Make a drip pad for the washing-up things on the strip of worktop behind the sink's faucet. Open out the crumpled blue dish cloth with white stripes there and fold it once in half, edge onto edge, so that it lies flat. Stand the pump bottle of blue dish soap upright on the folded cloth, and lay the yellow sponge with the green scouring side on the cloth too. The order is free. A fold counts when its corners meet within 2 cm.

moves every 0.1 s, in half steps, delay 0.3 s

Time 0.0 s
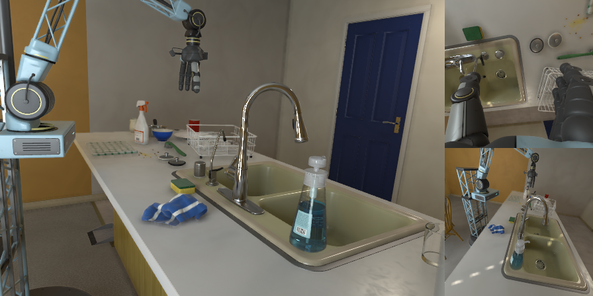C512 R469511609500600499468500595152t500408676i530590678m500590678r470590678e373410554

hold
R498502492500502500500t500503500i500497500m500497500r500497500
R495504480500506500500t500507500i500493500m500493500r500493500
R488510459500510500500t500510500i500490500m500490500r500490500
R481516436500516500500t500510500i500490500m500490500r500490500
R478524411500522500500t500509499i500490499m500490499r500490499
R472528391500528500500t500508499i500489499m500489499r500489499
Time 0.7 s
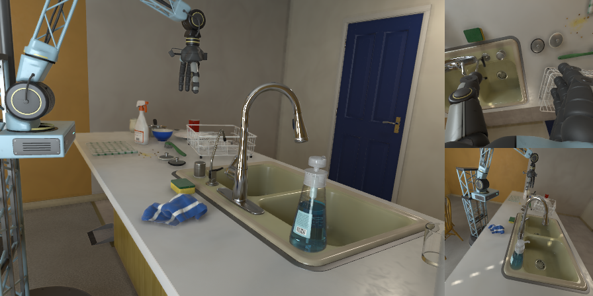C512 R468512605500600499472500596145t500414677i530583679m500583679r470583679e371409553

R469532379500532500500t500507500i500489500m500489500r500489500
R467532376500532500500t500506500i500490500m500490500r500490500
R470532377500532500500t500507500i500489500m500489500r500489500
R470534377500534500500t500508500i500489500m500489500r500489500
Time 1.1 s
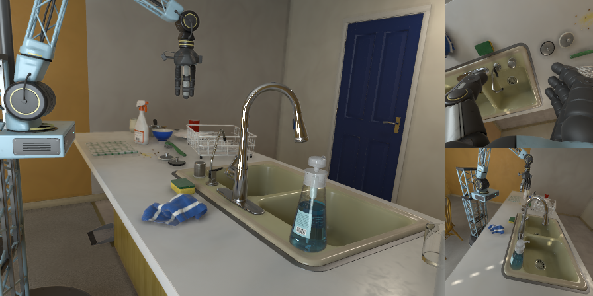C512 R462518584500600500491500600122t500424676i530570678m500570678r470570678e361406547

R474536377500534500500t500508499i500488500m500488500r500488500
R479538377498532501500t500509499i500495500m500495500r500495500
R489544378498532501500t500509500i500495500m500495500r500495500
R498548380498534501500t500510500i500496500m500496500r500496500
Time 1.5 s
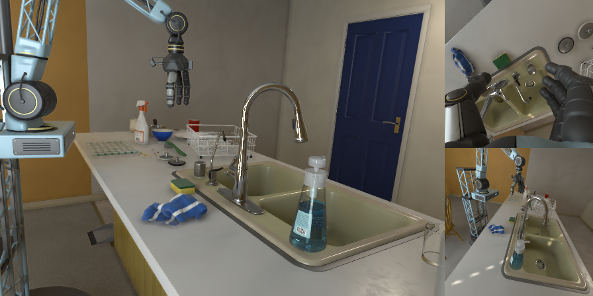C512 R455526555500600501518499598098t500433676i530555678m500555678r470555678e353405542

R506552383498534501500t500510500
R514554388498532501500t500505500i500496500m500496500r500496500
R521556394497532499500t500499500i500499500m500499500r500499500
R527558397497532499500t500501500
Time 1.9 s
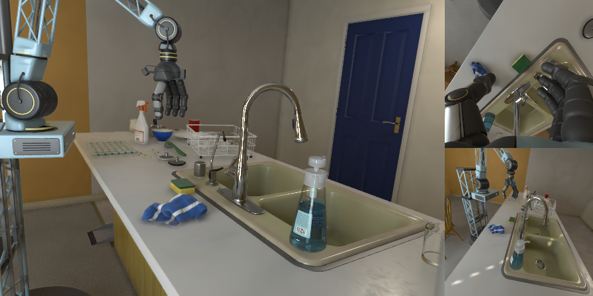C512 R455535533500600501538499592086t500442676i530551678m500551678r470551678e357405539

R532560399499530498500
R540562402499530498500t500510500i500496500m500496500r500496500
R544562404497530499500t500501500i500501500m500501500r500501500
R545564406497530499500t500502500i500499500m500499500r500499500
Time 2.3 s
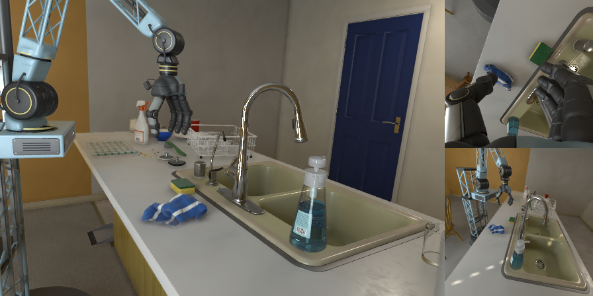C512 R460547512500600501558499581083t500444676i530550678m500550678r470550678e371409535

R545564406499528498500t500499500i500502500m500502500r500502500
R545562406499530498500
R542558414499528498500
R539552425499524498500
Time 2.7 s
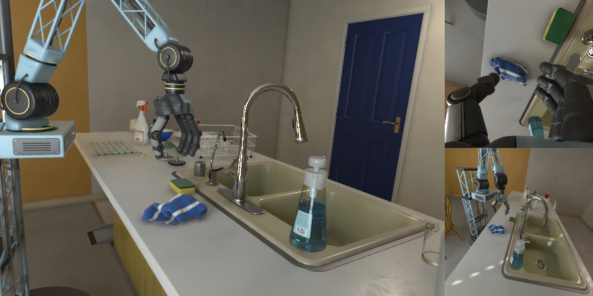C512 R469562489500600501576500565078t500448676i530549678m500549678r470549678e389416528

R530540443499518498500
R519526462499512498500
R511514481497506499500
hold
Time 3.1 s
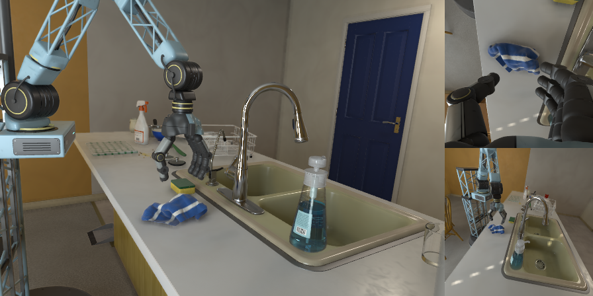C512 R476571476500600501585500553079t500448676i530550678m500550678r470550678e402425520

R503500501
hold
Ri500499500m500499500r500499500
R500506500500502500500t500504500i500496500m500496500r500496500
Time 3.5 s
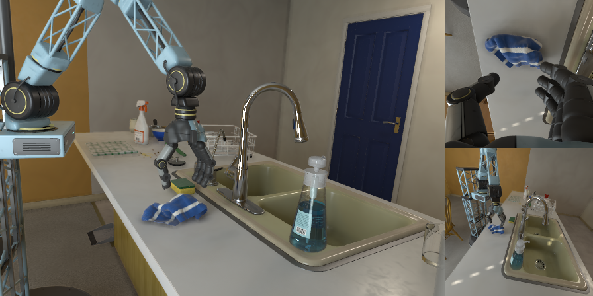C512 R477573473500600500586500550079t500448676i530550678m500550678r470550678e405427519

R499514498500506500500t500507500i500493500m500493500r500493500
R500522496500510500500t500510500i500490500m500490500r500490500
R499526494502512499500t500512500i500489500m500489500r500489500
R499528494501514497500t500512500i500488500m500488500r500488500
R499528494499514498500t500512500i500488500m500488500r500488500
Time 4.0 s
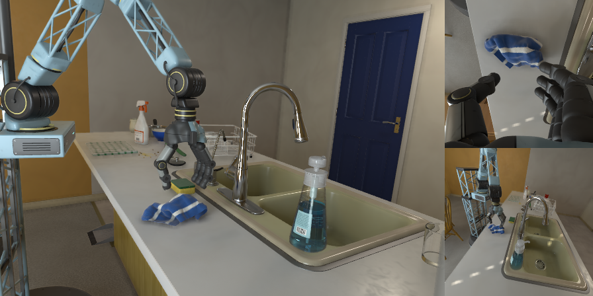C512 R477575473500600500588500548071t500451676i530546678m500546678r470546678e406428519

R500528496500514500500t500503500i500499500m500499500r500499500
R502530495500514500500t500511497i500495499m500495499r500495499
R501530493500514500500t500503500i500498500m500498500r500498500
R499528494500512500500t500502500i500499500m500499500r500499500
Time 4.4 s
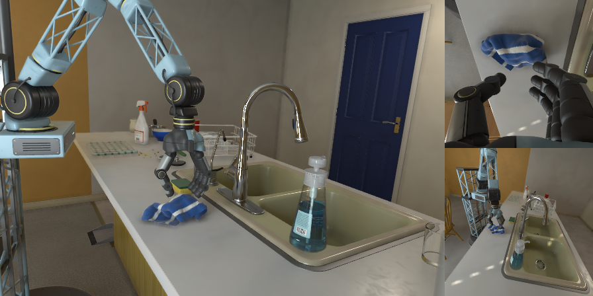C512 R477581472501600500593499538044t500465676i530532678m500532678r470532678e409431518

R500528496499512498500t500508498i500495499m500495499r500495499
R500530496499510498500t500501500i500499500m500499500r500499500
R499534498t500503500i500498500m500498500r500498500
R501538497500502500500t500508498i500495499m500495499r500495499
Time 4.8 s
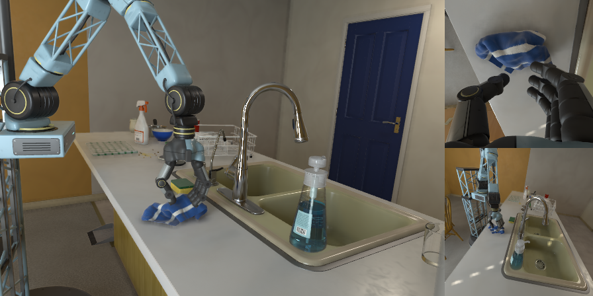C512 R478587470500600500595500530039t500468676i530531678m500531678r470531678e413434517

R499536498t500500501i500500501m500500501r500500501
R500532500t500497501i500500501m500500501r500500501
R501520502
R500508500
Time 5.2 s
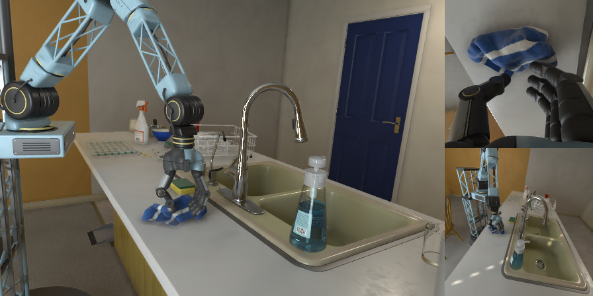C512 R478594470501600500597499526029t500474674i530527677m500527677r470527677e417438515

hold
hold
hold
R501502502
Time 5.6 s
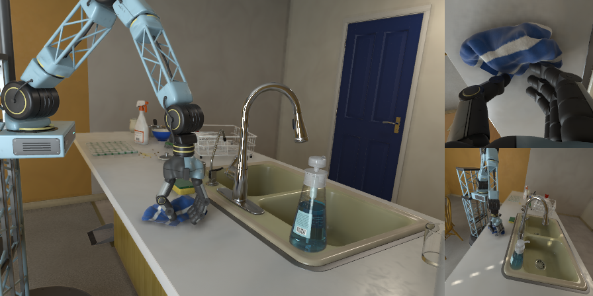C512 R477598470501600500596499526035t500470676i530528678m500528678r470528678e418440514

R500506500
R500510500
R500510500
R500510500
R500510500
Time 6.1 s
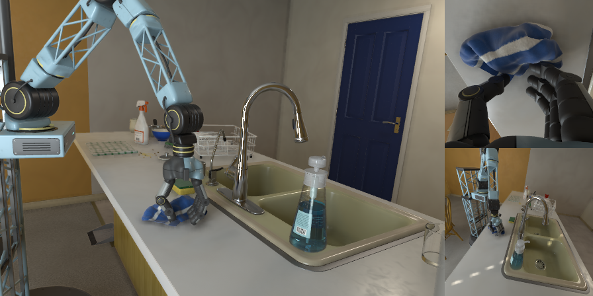C512 R478599470501600500596499526035t500470676i530528678m500528678r470528678e419440514

R500500500
hold
hold
hold
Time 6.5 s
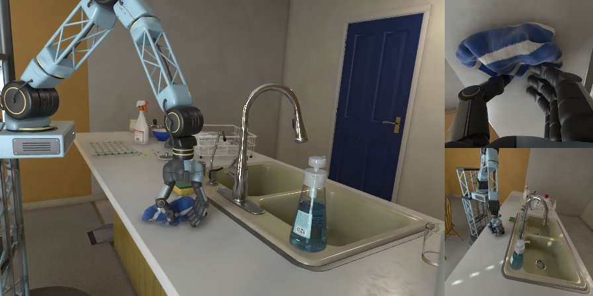C512 R478600470501600500596499526035t500470676i530528678m500528678r470528678e419441514

hold
hold
R500490500t500499501i500501500m500501500r500501500
R500480500t500495501i500505500m500505500r500505500
R501468502t500492500i500509500m500508500r500508500
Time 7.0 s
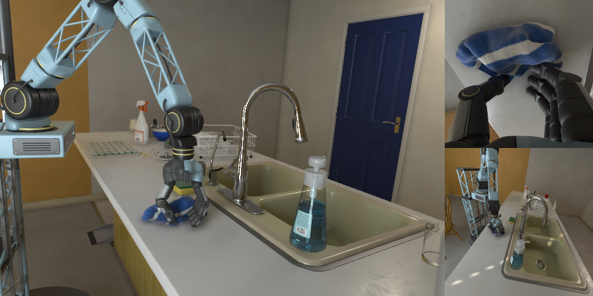C512 R478600470501600500596499526035t500470676i530528678m500528678r470528678e419441514

R503462505500498500500t500490500i500510500m500510500r500510500
R504460509500486500500
R505466511500476500500
R505474511501474502500
